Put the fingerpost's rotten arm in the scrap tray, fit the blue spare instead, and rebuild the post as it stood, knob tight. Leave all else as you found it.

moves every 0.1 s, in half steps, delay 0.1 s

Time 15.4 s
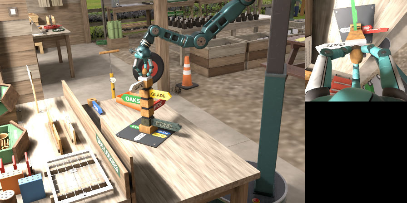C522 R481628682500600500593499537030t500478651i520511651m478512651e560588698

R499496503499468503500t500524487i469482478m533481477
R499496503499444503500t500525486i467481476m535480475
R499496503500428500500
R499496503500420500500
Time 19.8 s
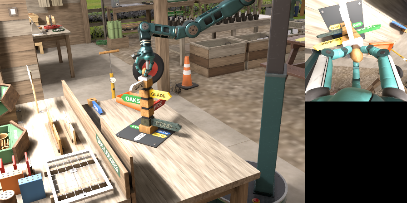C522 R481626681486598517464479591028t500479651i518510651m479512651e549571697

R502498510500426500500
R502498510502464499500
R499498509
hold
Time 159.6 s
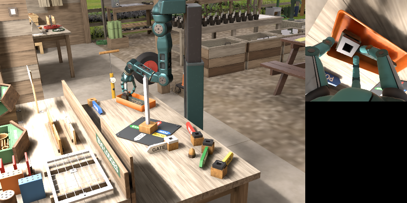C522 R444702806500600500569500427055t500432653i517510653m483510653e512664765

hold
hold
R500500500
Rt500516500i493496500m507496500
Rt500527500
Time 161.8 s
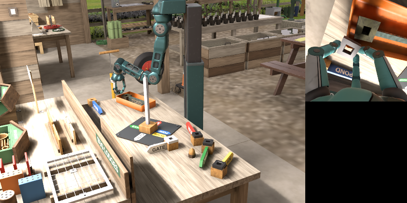C522 R423698803500600500545500410037t500449654i512507653m488507653e494663770

R380494477500526500500
R380496479500514502500
R382500479
R392504479500492500500
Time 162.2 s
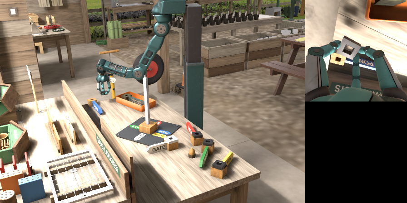C522 R397697798501600500530500405037t500449654i512507653m488507653e469653772

R404508481500482500500
R430512485500478502500
R456514492500478502500
R480510498500486502500
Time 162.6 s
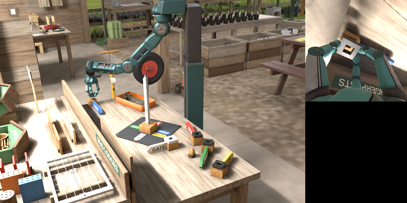C522 R378699794501600500541500409037t500449654i512507653m488507653e451641772

R496504500
R502502500
hold
hold
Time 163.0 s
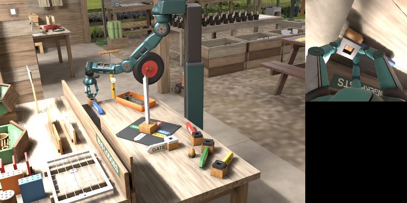C522 R377700794501600500545500411037t500449654i512507653m488507653e450639772

R506506500
R510512500500500498500
R508518500
R502522500
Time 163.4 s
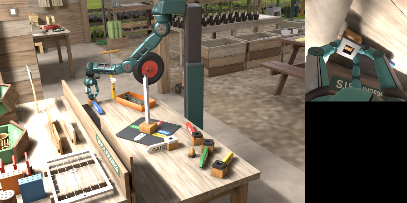C522 R378701794501600500545500411037t500449654i512507653m488507653e451640772

R500520500
R500514500
hold
R500502500
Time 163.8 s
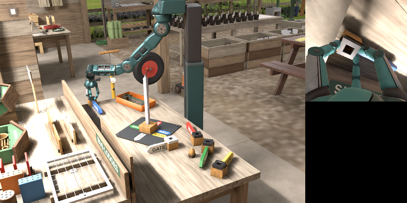C522 R378705794501600500545500411037t500449654i512507653m488507653e451640772

hold
hold
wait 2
Rt500482499i508505500m492505500
Rt500475497i508505499m492505499
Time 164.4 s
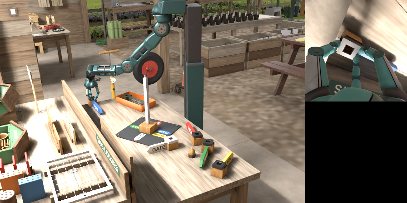C522 R378705794501600500545500411037t500449654i512507653m487507653e451640771

Rt500471495i508505499m492505499
Rt500481496i506503500m494503500
Rt500493500i501501500m499500500
Rt500499502i499499500
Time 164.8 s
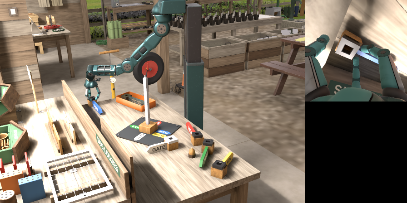C522 R378705794501600500545500411067t500420650i520512652m480512652e451640771

Rm502499500
Rt500501501
Rt500501501
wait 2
R502488496
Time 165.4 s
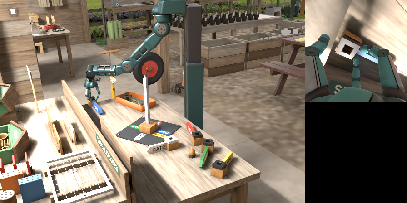C522 R378705794501600500545500411066t500420652i519511652m481511652e450640772

R504474492
R504460492
R502450492496504502500
R500448476486522512500
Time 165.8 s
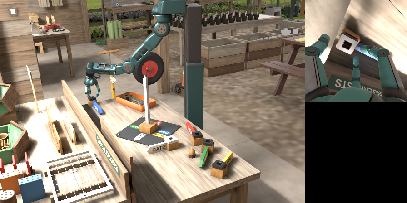C522 R379699792501600500544500410066t500420653i519511652m481511652e452641771

R498452458474544524500
R495468450466558534500
R491484450462564538500
R484490460462568538500
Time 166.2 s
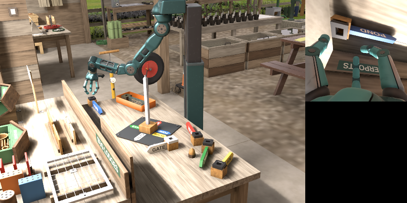C522 R377690783477596483513486402066t500420653i519511652m481511652e456645770

R480490470462570538500
R480488484464572538500
R482486494466574538500
R486482504466574538500
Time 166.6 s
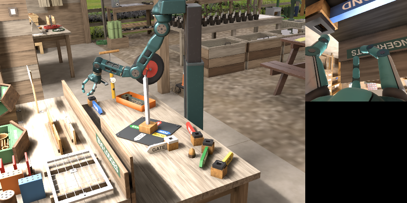C522 R372687777441579481471457415066t500420653i519511652m481511652e464650769

R490482514466574536500
R496482524468574536500
R500482530468574536500
R508484534468574538500
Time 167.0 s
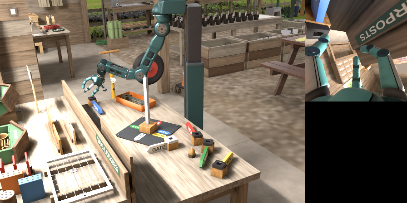C522 R370682781418557504448428453066t500420653i519511652m481511652e471655768

R514484538466574538500
R522486540466572538500
R528490540466572538500
R532494536464572538500
